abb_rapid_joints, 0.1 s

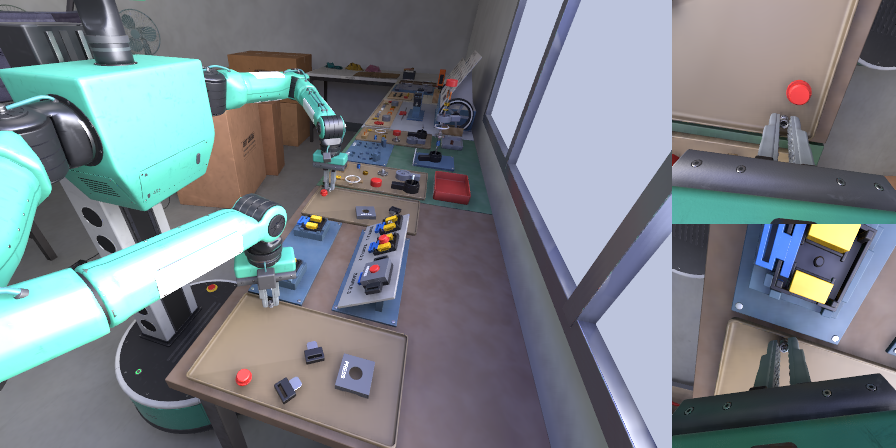R joints 80 47 -94 120 -101 84 -46, 474 -183 24, -1 0 -100, 87 50 -1, 11. L joints 77 75 -91 126 79 -81 -36, 431 354 25, 0 0 -100, -100 -2 0, 11. Torso joints 565. Base. Camera 720 -558 521, -23 79 -57, 96 29 3
T_ROB_R: MoveAbsJ [80.4,47.5,-93.8,120.5,-100.9,84.1,-46.3], vmax, fine, tool0;
T_ROB_R: g_MoveTo 10.9;
T_ROB_L: MoveAbsJ [76.6,74.8,-90.9,126.4,78.6,-80.9,-36.4], vmax, fine, tool0;
T_ROB_L: g_MoveTo 10.8;
Set_torso [565.4];
Set_base [0.0,0.0,0.0];

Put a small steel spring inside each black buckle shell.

T_ROB_R: MoveAbsJ [80.9,47.5,-93.5,120.7,-100.4,84.5,-46.2], vmax, fine, tool0;
T_ROB_R: g_MoveTo 8.2;
T_ROB_L: MoveAbsJ [77.5,75.1,-90.0,126.9,79.9,-82.1,-36.5], vmax, fine, tool0;
T_ROB_L: g_MoveTo 8.3;
Set_base [0.0,0.1,0.0];
